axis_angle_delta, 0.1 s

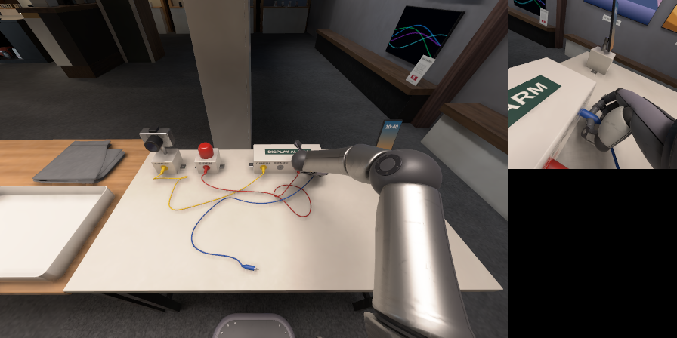R 637 -258 32, 49 -1 -87, -1 -100 0, 1, tips 13 30 89, 15 49 92, 5 38 53, -8 36 47. Base. Head 0 46. Camera 128 -3 569, 70 0 -72, 0 -100 0

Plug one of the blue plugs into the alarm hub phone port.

position: 0.8 0.4 0.1; rotation: 0.11 -0.38 0.92 0.6; gripper: 0.0; thumb: 0.5 2.1 -1.4; index: 0.6 -2.3 -1.8; middle: 0.0 0.0 0.0; ring: 0.0 0.0 0.0
